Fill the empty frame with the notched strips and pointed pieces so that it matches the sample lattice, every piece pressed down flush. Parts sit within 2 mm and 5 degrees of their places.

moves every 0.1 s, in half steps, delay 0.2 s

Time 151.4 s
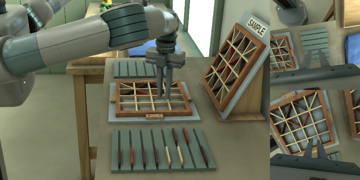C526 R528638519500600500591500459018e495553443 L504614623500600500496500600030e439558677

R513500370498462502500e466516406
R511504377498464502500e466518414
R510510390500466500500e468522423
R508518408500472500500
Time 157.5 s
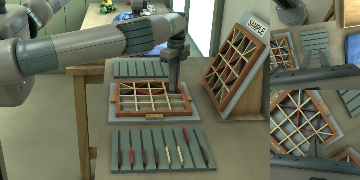C526 R540644550501600500568499574005e501567474 L504614623500600500496500600030e439558677

R498528498
R498530498
R498530498
R498528498
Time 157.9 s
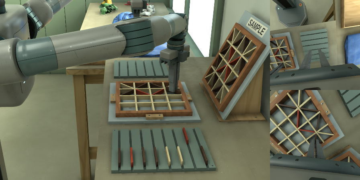C526 R540646550500600500568500574005e501568474 L504614623500600500496500600030e440558677

R498524498
R498520498
hold
R498520498500498502500
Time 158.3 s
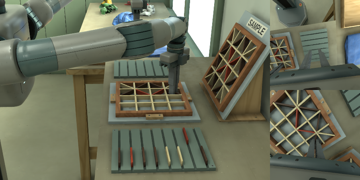C526 R540648550500600500568500574005e501569474 L504614623500600500496500600030e440558677

hold
hold
hold
R498510498
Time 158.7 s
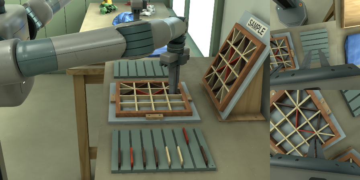C526 R540648550500600500568500574005e501570474 L504614623500600500496500600030e440558677

R498504498500500500513
R498502498
hold
hold
R494490499
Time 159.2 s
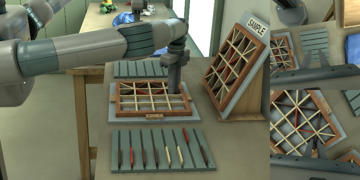C526 R540649550500600500568500574018e501570474 L505614623500600500496500600030e440558677

R496476499
R499462496
R496454483502502500500
R490458463502508500500e496470464
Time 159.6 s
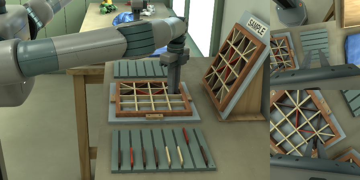C526 R540647550500600500567500574018e501568474 L504614623500600500496500600030e439558677

R482466434500514500500
R477474411500520500500
R472484387500524502500
R469490374500528502500
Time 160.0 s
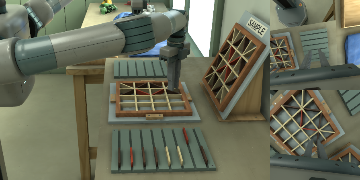C526 R539640545500600501570499571018e500563468 L505614623500600500496500600030e439558677

R467494365500530502500
R467496363500530500500
R465498363500532500500e464488377
R465500363500532502500
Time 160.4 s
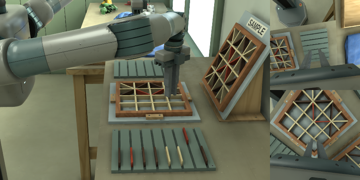C526 R534639524500600500581500559018e498560447 L505614623500600500496500600030e439558677

R465498363500532502500
R467498363500530502500
R466500361500530502500
R465498363500530502500e434504391
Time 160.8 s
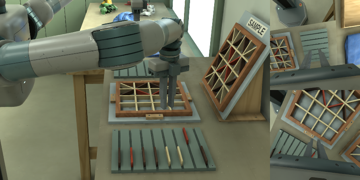C526 R529638501500600501590499543018e490558425 L504614623500600500496500600030e439558677

R465498363498530500500e429504396
R467500365498530500500e426506401
R469504372498528502500e428514410
R471510385500526502500e434520422
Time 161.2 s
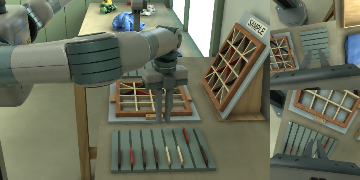C526 R523638474500600501597499524018e475559400 L504614623500600500496500600030e439558677

R474518404500522502500e444520438
R480522426500518500500e457522453
R487522448498512500500
R491520467498508500500
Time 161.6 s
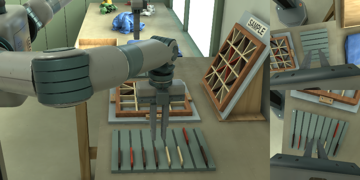C526 R518641455500600501600500509018e464562387 L504614623500600500496500600030e439558677

R493514484
R497510493
hold
hold
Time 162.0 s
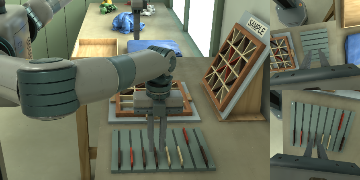C526 R517644449500600500600500504018e462564385 L505614623500600500496500600030e439558677

hold
R498510500
R498520500
R496528499
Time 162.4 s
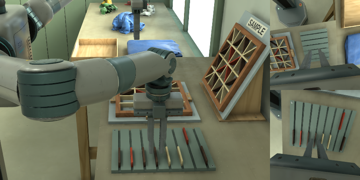C526 R517645449500600500600500504018e462565385 L505614623500600500496500600030e439558677

R498524502
R498516500
hold
hold
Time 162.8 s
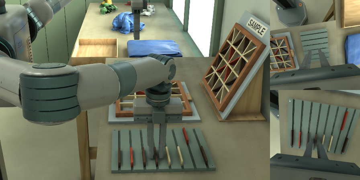C526 R517649449500600500600500504018e463566385 L505614623500600500496500600030e439558677

R498498500502500500482
hold
R498498500500500500500
hold
